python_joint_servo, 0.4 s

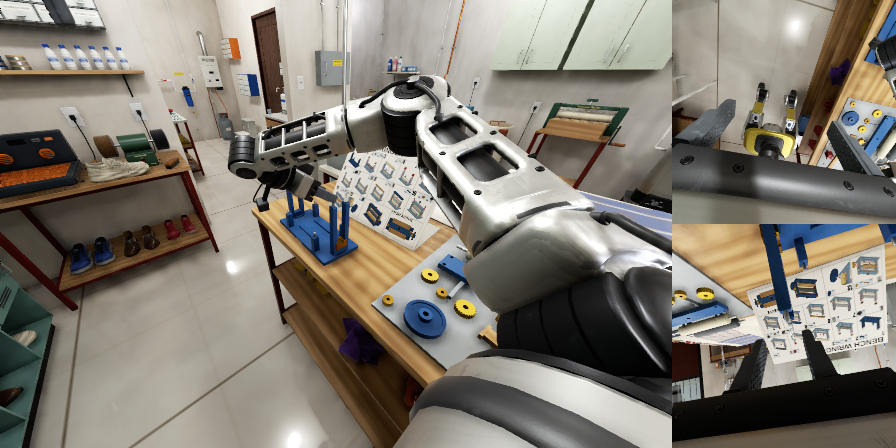R joints 111 31 -122 81 74 -112 -46, 510 -361 239, -5 -81 -58, 100 -7 1, 43. L joints 148 -4 -121 41 -28 115 -136, 404 16 531, 0 0 -100, 0 -100 0, 110. Torso joints 461. Base. Head -40 34. Camera 108 -57 492, 63 -53 -56, -64 -77 0
right.servo_j([1.935, 0.545, -2.137, 1.411, 1.283, -1.957, -0.808])
right.gripper.move(0.043)
left.servo_j([2.591, -0.073, -2.104, 0.723, -0.481, 2.009, -2.381])
left.gripper.move(0.110)
torso.move(0.461)
base.move(0.000, 0.000, 0.000)
head.move(-0.698, 0.600)

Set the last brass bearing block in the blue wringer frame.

right.servo_j([2.044, 0.678, -2.205, 1.524, 1.505, -1.980, -0.581])
left.servo_j([2.592, -0.074, -2.104, 0.720, -0.481, 2.011, -2.382])
